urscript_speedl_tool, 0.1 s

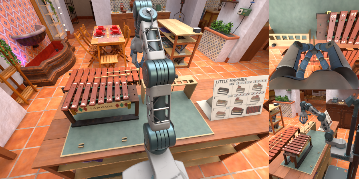R 30 335 579, -1 100 5, -80 -3 60, 17, tips 0 -16 157, 17 0 157, 0 21 157, -19 0 156. Base. Head -8 43. Camera 723, 0 68 73, 100 0 0

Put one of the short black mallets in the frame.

speedl(in_tool([0.095, 0.055, 0.037, 0.08, 0.08, 0.00]), a=5)
rq_move(251)
set_thumb([0.000, 0.000, 0.000])
set_index([0.000, 0.000, 0.000])
set_middle([0.000, 0.000, 0.000])
set_ring([0.000, 0.000, 0.000])
set_base([0.000, 0.000, 0.00])
set_head([0.00, 0.00])
